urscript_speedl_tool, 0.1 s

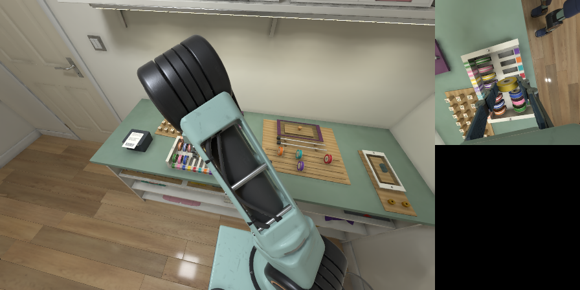R -99 623 468, 2 100 9, -19 9 -98, 52. Base. Camera 1564, 0 78 63, 100 0 0

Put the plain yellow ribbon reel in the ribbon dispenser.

speedl(in_tool([-0.127, 0.024, 0.015, 0.00, 0.00, 0.00]), a=5)
rq_move(176)
set_base([0.000, 0.000, 0.00])
